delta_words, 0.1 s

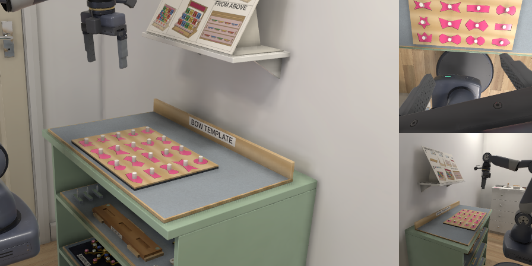R -225 261 1251, 6 99 9, 84 0 -54, 99. Base. Camera 568, 2 34 94, 100 -5 0

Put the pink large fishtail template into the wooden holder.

R left 23 up 27 tipnear 1 cw 2 tipleft 1 open 11 B500500500
